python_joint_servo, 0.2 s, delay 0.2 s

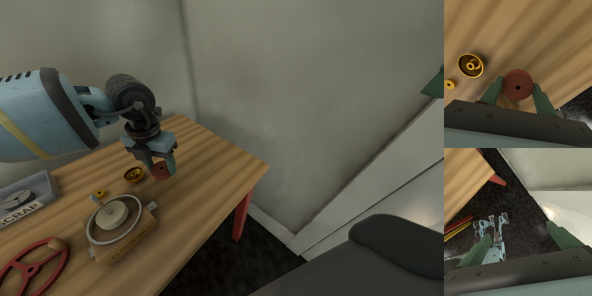R joints 56 131 11 112 -40 104 -156, 299 -399 344, 0 0 -100, 0 -100 0, 110. L joints 134 16 -95 87 -80 88 37, 534 35 84, 0 0 -100, -55 -84 0, 57. Torso joints 304. Base. Camera 223 -30 410, 69 -26 -68, -35 -93 0
right.servo_j([0.975, 2.280, 0.191, 1.949, -0.691, 1.820, -2.722])
right.gripper.move(0.110)
left.servo_j([2.343, 0.279, -1.663, 1.520, -1.390, 1.538, 0.653])
left.gripper.move(0.057)
torso.move(0.304)
base.move(0.000, 0.000, 0.000)

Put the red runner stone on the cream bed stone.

left.servo_j([2.492, 0.432, -1.599, 1.681, -1.250, 1.651, 0.681])
left.gripper.move(0.042)
